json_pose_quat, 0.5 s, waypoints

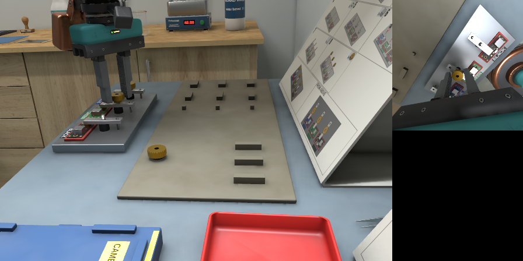R 710 10 50, 1 0 -100, -81 -58 -1, 30. Camera 769 -625 230, 11 92 -38, 99 -14 -5
{"arm": {"position": [0.710, 0.010, 0.050], "rotation": [0.002, -0.890, 0.456, -0.003], "gripper": 0.030}}

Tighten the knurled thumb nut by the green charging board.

{"arm": {"position": [0.710, 0.010, 0.051], "rotation": [0.002, -0.994, 0.105, 0.000], "gripper": 0.020}}
